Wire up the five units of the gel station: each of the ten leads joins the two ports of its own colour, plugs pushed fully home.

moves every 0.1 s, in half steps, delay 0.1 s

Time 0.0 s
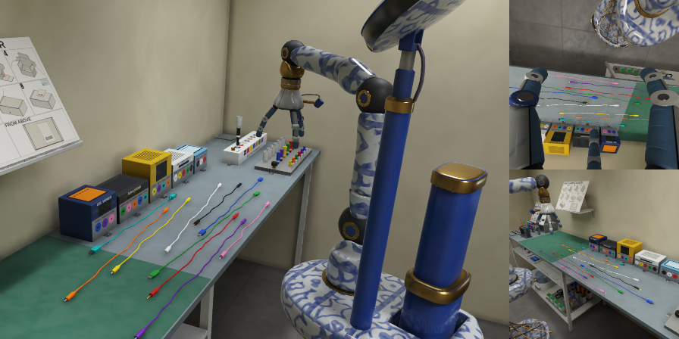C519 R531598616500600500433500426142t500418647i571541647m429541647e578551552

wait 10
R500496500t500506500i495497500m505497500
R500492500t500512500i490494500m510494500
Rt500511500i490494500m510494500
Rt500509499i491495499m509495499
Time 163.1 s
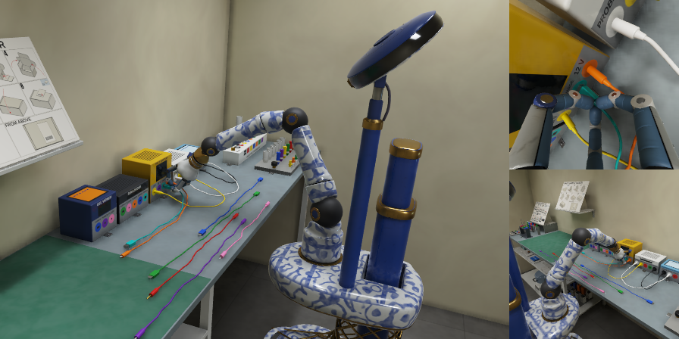C519 R432682704441578521573563473006t500490631i508508633m491508633e542600678

R475500509t500510493i482486484m519487484
R473500511i482486484
Rt500505497
R479502508
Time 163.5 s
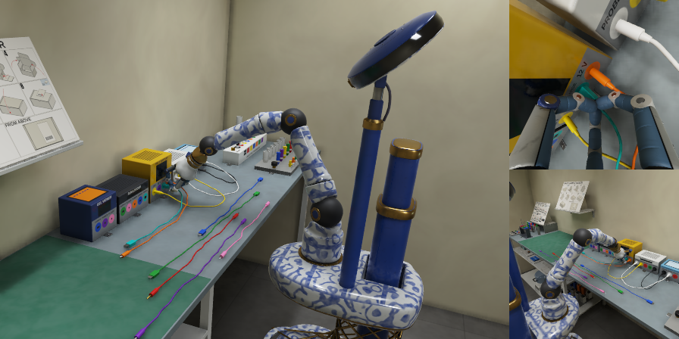C519 R431682704441578521573562472001t500496627i508507632m491507632e541601679

Rm519487485
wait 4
R491502505
R500502502m518487485
R500502500t500501499i487490489m514491489
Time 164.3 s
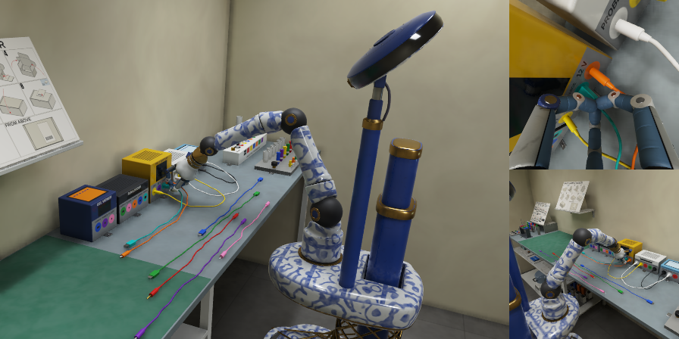C519 R431682704441578521573563472001t500496628i508507632m491507632e541601678

Rt500496502i497497496m504497496
R498500502t500492504i504502500m497502500
Rt500491504i505503500m496503500
Rt500492504m496503500
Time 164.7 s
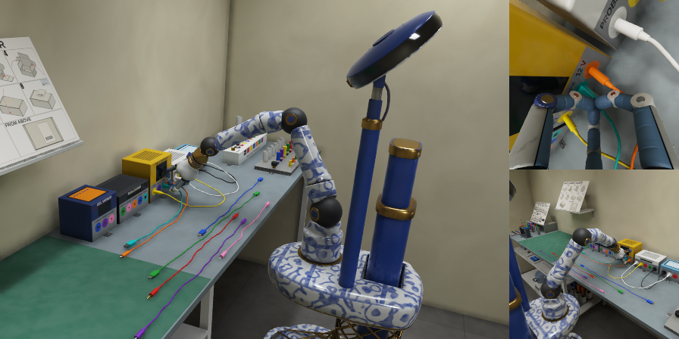C519 R431682704440578521573563473004t500491629i509505632m490505632e542600678

Rt500492504i505503501
R504502500t500496502i505503501
R506500499t500498500i507503501m498501500
R508500499
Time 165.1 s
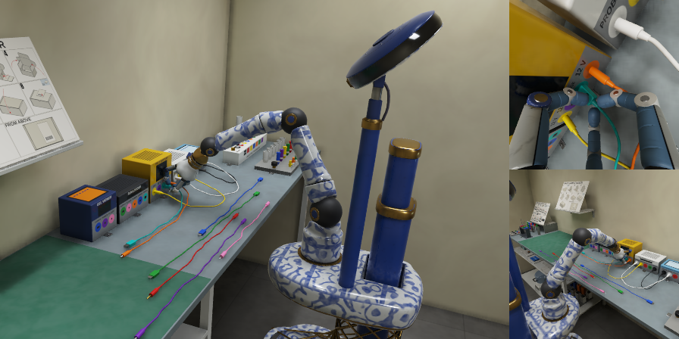C519 R431682704440578521573563473015t500482634i512507631m487508632e542600678

R508498497t500499499i507504502m497501500
R510482497t500498500i508505502m497502501
R509466493496504500500t500498500
R503460476486512500500i505503501
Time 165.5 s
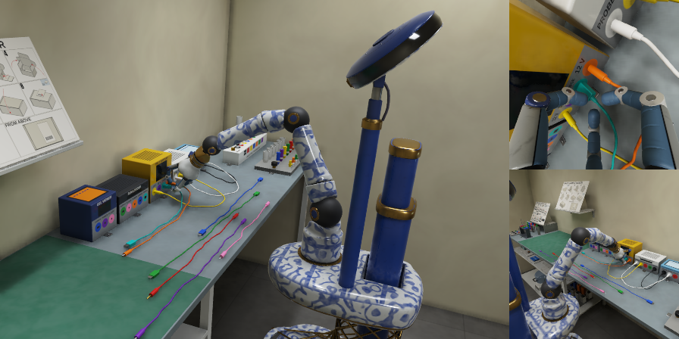C519 R433681703440578521573563473022t500481633i518510632m484509632e544599677

R497464459474524501500i498499500m499500500
R492472447464532500500i496498500
R491482439460538499500
R490490434458540499500
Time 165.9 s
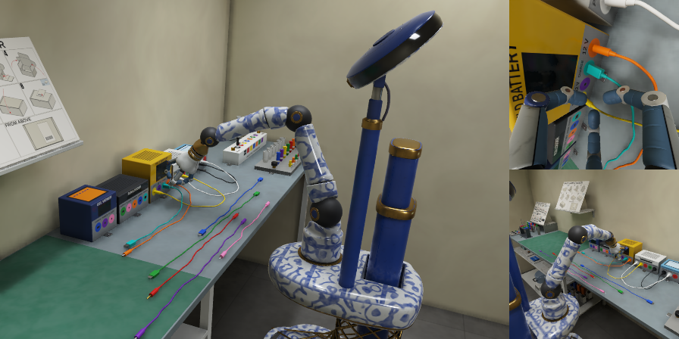C519 R433673693444581515564554445025t500480633i519511633m483510633e545597674

R490496432458540497500
R490498434460542497500
R490500432460542495500
R490498432461542493500
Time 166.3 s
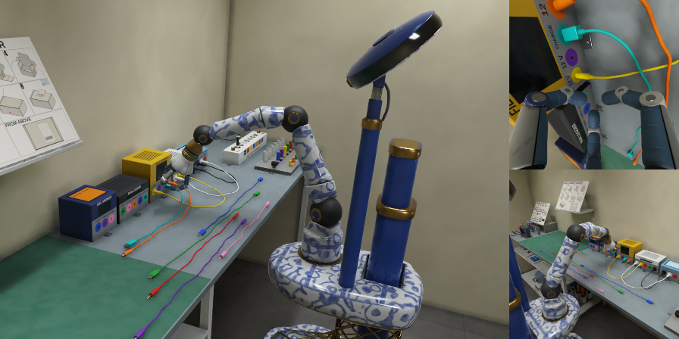C519 R430672678449586507541531414024t500480633i518510633m483510633e542596669

R490500434463544492500
R490500434463544492500
R490500432463544492500
R490498434463544490500
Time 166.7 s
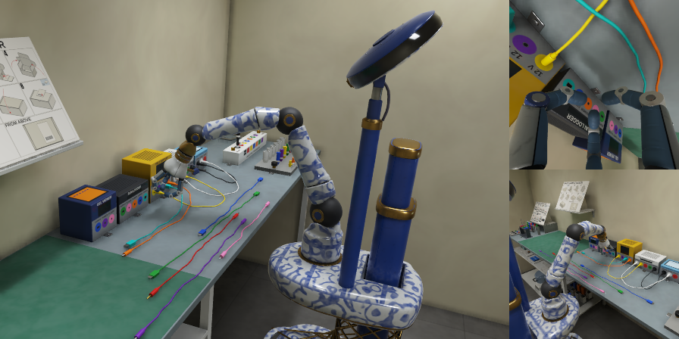C519 R428672663454589498509502400024t500480633i518510633m483510633e537597665

R490498434465544488500
R490500434465546486500
R490500434465546486500
R490500432467546486500
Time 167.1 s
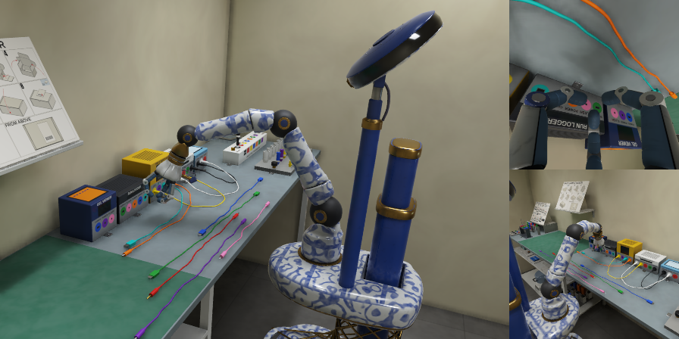C519 R426672647461591488473477406024t500480633i518510633m483510633e531599661

R490500432468544484500
R490500432468544482500
R490500434470546480500
R490500434470546478500
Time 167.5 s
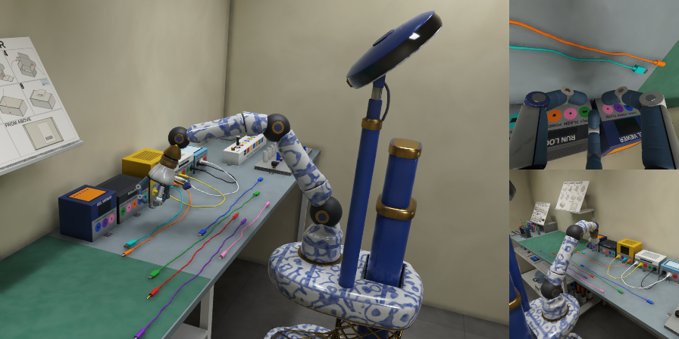C519 R424672632467592479440462430024t500480633i518510633m483510633e525602656

R490502434470546478500
R489508436473546477500
R491512439473546477500
R491524442475546475500
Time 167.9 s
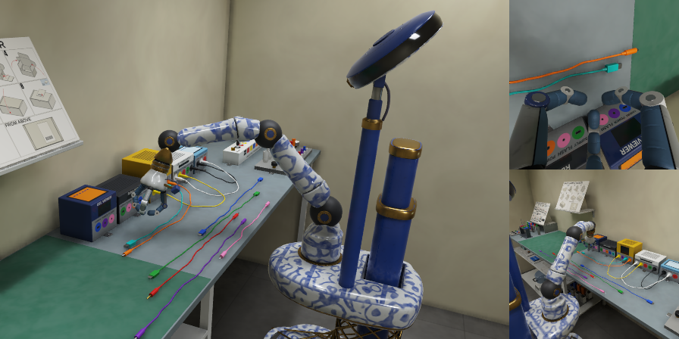C519 R422673617474592470414464465024t500480633i518510633m483510633e519606651

R492534449477544475500
R493542461480534481500
R497542473487522488500
R499534488493510493500
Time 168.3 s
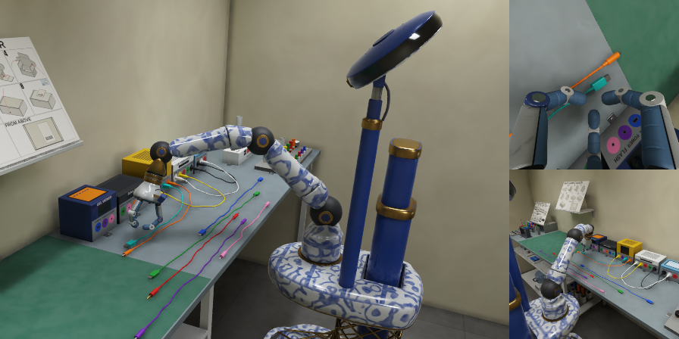C519 R420681607479590463403476497024t500480633i518510633m483510633e513612647

R498524496
R500514502500500500500
R500506500
hold
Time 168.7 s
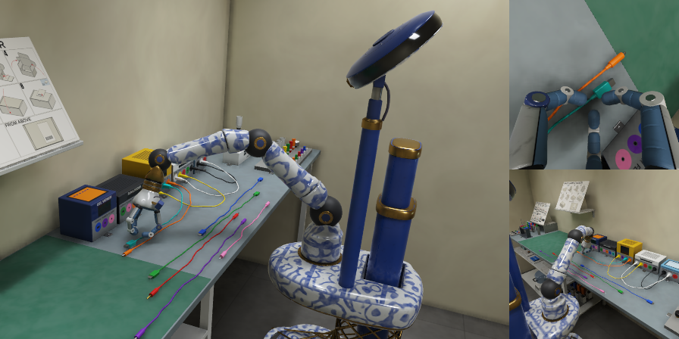C519 R420686606480590462402478500024t500480633i518510633m483510633e511614647

hold
hold
R497508496
R493516493
R493520493
